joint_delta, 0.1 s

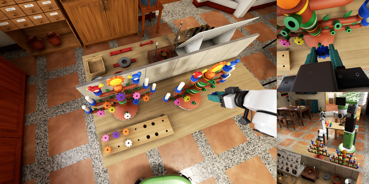R joints 97 84 -138 127 26 -33 46, 684 -204 192, 49 14 -86, 28 -96 0, 34. Torso joints 599. Base. Head -6 65. Camera 502 189 717, 42 -4 -91, -10 -99 0

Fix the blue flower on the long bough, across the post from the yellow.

R556412507407438591457494 B500500500 E501500
